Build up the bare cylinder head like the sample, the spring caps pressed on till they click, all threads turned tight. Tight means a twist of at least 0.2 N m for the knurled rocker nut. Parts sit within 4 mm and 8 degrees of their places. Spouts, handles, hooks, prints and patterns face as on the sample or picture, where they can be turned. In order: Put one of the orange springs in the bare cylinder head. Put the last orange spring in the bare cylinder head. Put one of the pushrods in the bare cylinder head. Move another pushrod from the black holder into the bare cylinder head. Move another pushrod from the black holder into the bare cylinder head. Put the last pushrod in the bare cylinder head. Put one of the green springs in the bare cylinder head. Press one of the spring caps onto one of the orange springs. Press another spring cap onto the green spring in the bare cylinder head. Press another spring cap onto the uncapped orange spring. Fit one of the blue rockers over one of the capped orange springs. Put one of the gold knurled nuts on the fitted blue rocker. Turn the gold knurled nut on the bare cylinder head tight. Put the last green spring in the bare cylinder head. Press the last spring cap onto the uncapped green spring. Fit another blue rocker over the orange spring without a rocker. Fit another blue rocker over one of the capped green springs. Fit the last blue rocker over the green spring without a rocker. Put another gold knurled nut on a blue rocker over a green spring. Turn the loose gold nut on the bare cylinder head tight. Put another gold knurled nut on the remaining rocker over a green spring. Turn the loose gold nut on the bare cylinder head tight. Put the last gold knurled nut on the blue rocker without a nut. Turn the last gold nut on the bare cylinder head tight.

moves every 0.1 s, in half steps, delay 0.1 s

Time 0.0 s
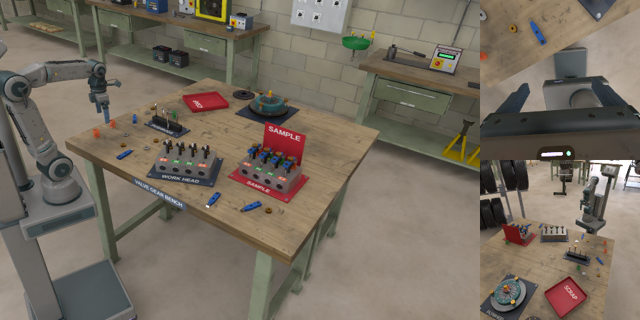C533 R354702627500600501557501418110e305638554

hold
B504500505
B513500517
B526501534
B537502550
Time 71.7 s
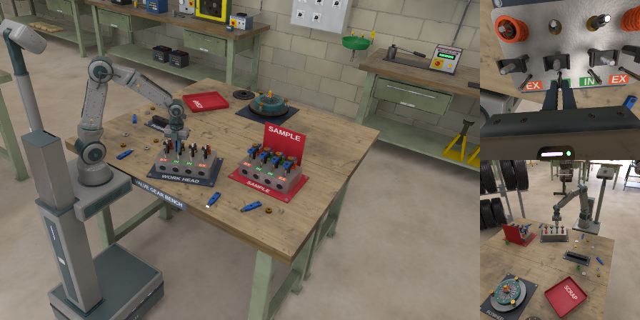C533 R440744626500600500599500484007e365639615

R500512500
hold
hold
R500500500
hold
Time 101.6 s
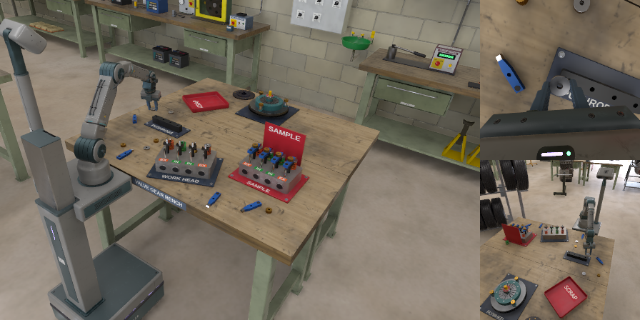C533 R385750754503598519599500487034e358662666

R550474411e507456438
R548476410e505460440
R548476410e507464440
R550476409498502502500
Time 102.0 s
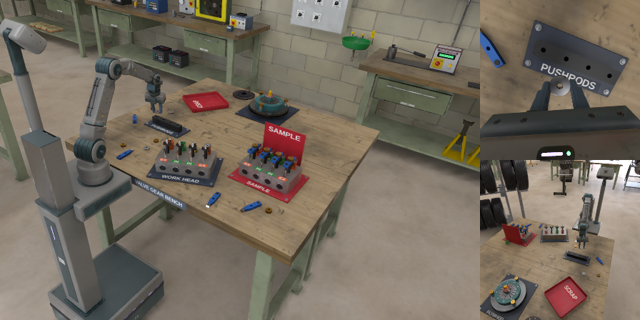C533 R395744734503598519599499487034e360652651

R552480409
R550482409
R550482409
R550482409
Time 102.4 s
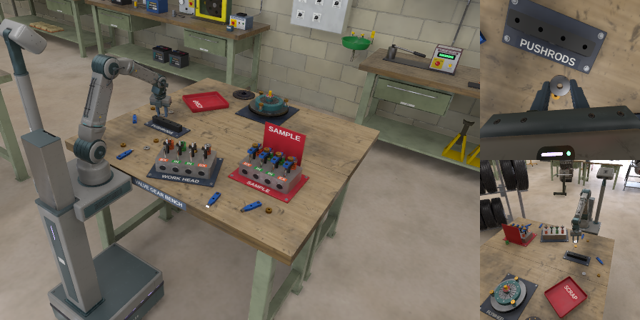C533 R407740714502598519599500486034e362645638

R550482409
R550484409
R550486407500502500500
R550486407
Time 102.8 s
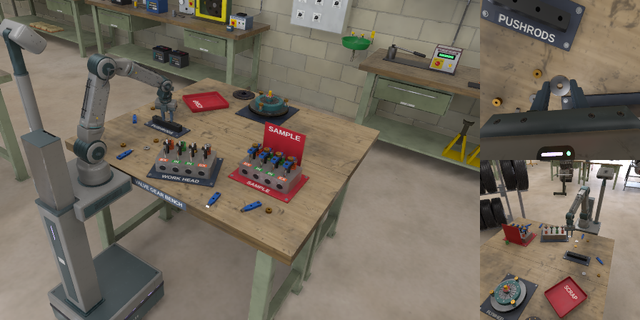C533 R418736694503598519599500486034e362641627

R552486409
R552490409
R552492409
R550494407
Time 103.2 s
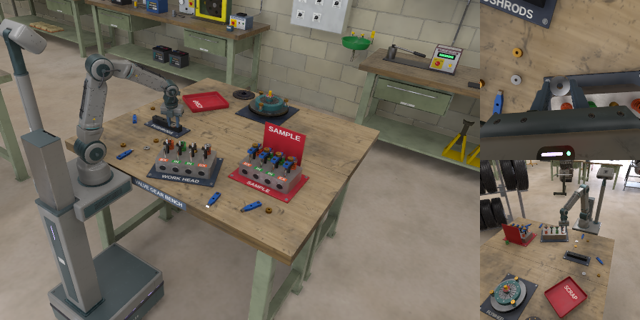C533 R429734673503598519599500485034e361639619

R548496410
R547500416500502500500
R540504431
R527510450
